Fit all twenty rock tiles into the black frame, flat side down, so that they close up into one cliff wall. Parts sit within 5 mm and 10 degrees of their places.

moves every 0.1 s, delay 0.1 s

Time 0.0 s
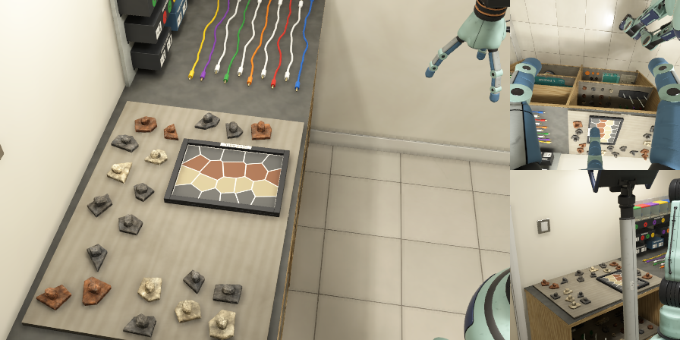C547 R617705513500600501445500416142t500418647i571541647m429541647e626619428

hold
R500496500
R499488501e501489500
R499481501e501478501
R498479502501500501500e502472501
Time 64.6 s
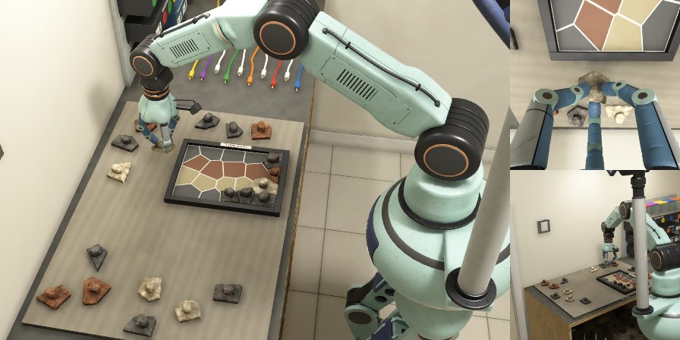C547 R448763518499600500440500420018t500484646i516509646m484508646e517656487

R561499474500481500500i485490491m515493492
R563500474500480499500
R561500475499480498500
R555501477499482498500
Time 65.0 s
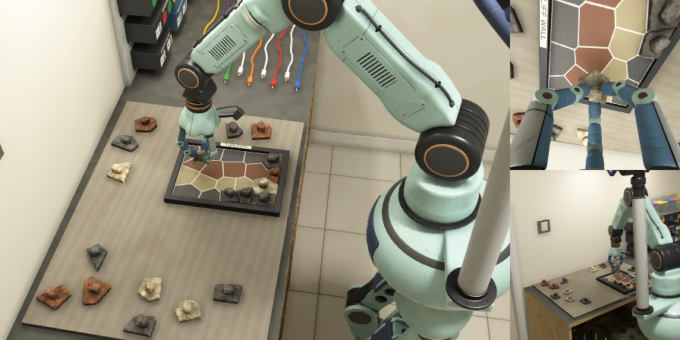C547 R473763507498600501465500406018t500484646i516509646m485509646e529637482

R545501481500486499500
R531502487500490499500
R515505494499495499500
R505511498
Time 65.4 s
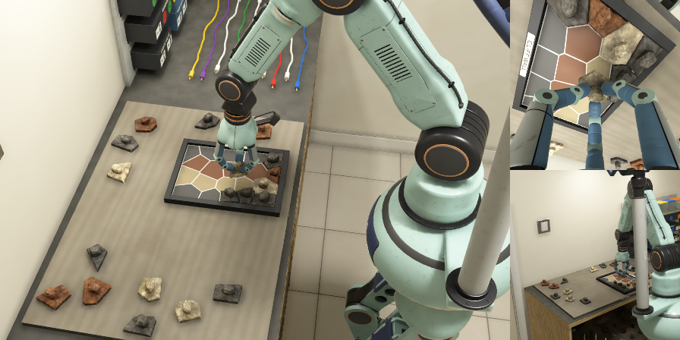C547 R493763499499600500486500401018t500484646i516509646m485509646e538628478

R501516500
R500514500
R500509500
R500504500
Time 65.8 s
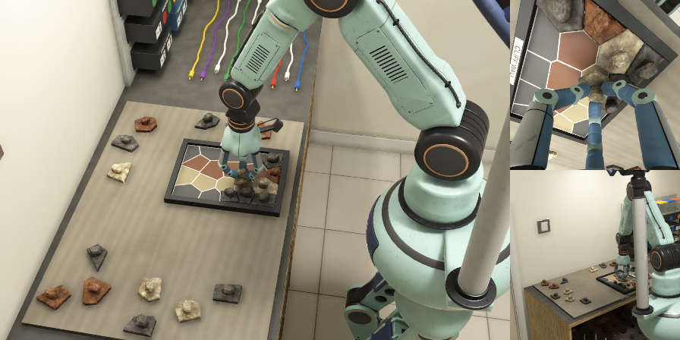C547 R494769498500600499488499401018t500484646i516509646m485509646e535631479

hold
hold
hold
R500501500501499501500
R500503501
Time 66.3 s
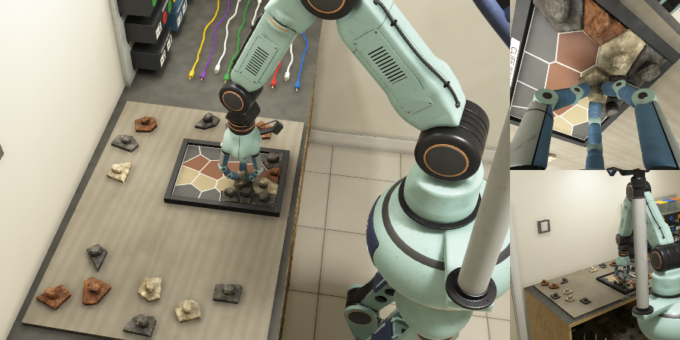C547 R494770498500600499488499401018t500484646i516509646m485509646e534632480

R500504501500499501500
R499505501
R500505500i486489491m516494492
R500505500
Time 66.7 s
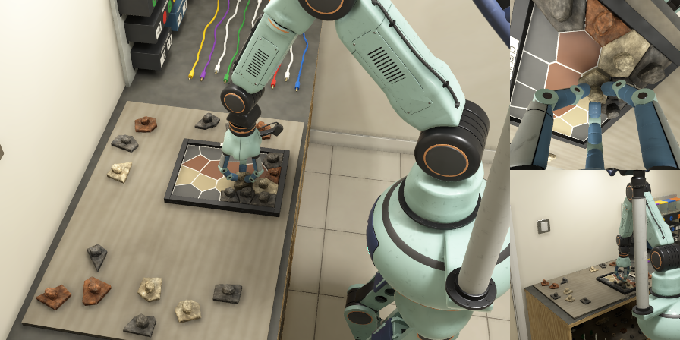C547 R494772499498600500489500401018t500484646i516509646m485509646e533633480

R501504499
R501504498t500510496i487491493m512495494
R502503497t500512495i484490492m514493493
R501502498
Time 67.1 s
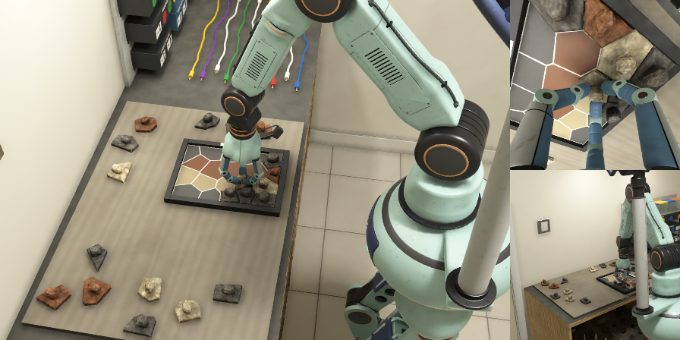C547 R494774498498600500489500401018t500484646i517508646m486509646e532634481

R500501499t500512494i484490491
R500501500
hold
hold
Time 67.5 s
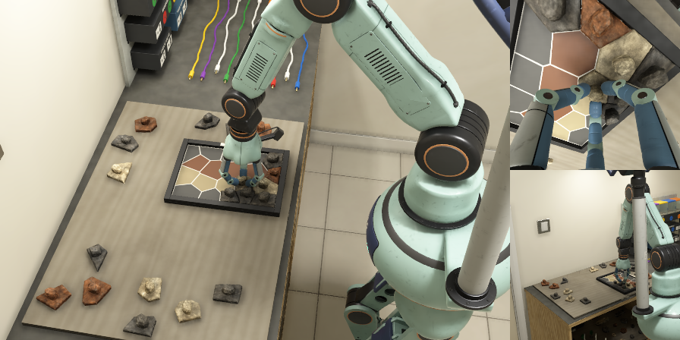C547 R494774498498600500489500401018t500484646i517508646m486509646e532634480

R500501500t500507497i490494495m508496496
R500502500t500501499i498499499m502499499
Rt500498500i501501500m499501500
R500501500t500496500i503502500m497502500
R500498500t500491500i507504500m493504500
R500492500t500485500i511507500m488507500
R500483499t500489500i508505500m491505500
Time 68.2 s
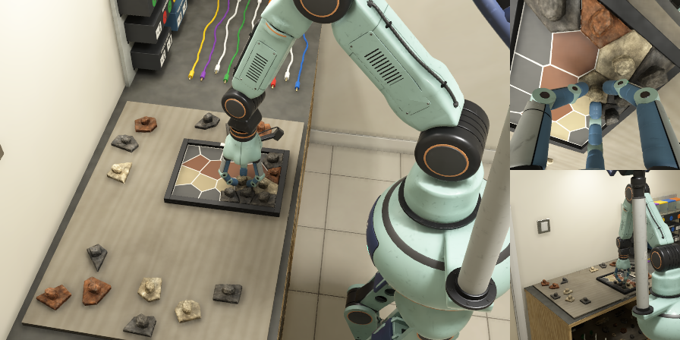C547 R494774498498600500489500401026t500480646i519510646m482511646e532634480

R500477497500501500500t500494500i504503500m495502500
R497481489500505500500m499500500
R493490478500509500500t500501500m500500501
R488496463500515500500m500500501
